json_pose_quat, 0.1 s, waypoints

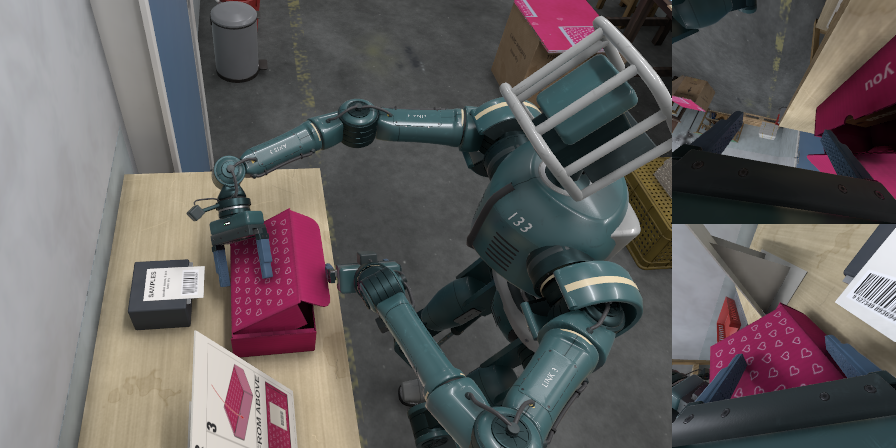R 606 11 112, -12 84 -53, 71 -31 -64, 110. L 381 6 116, 2 -72 -69, 100 3 0, 108. Base. Camera 566 632 1014, -13 -63 -76, -99 12 7
{"right": {"position": [0.606, 0.011, 0.112], "rotation": [0.463, -0.796, -0.365, -0.135], "gripper": 0.110}, "left": {"position": [0.381, 0.006, 0.116], "rotation": [0.280, 0.640, 0.661, -0.273], "gripper": 0.108}, "base": [0.000, 0.000, 0.000]}

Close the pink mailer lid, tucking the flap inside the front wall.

{"right": {"position": [0.603, 0.012, 0.107], "rotation": [0.455, -0.799, -0.371, -0.132]}, "left": {"position": [0.410, 0.007, 0.103], "rotation": [0.284, 0.638, 0.661, -0.273], "gripper": 0.110}}
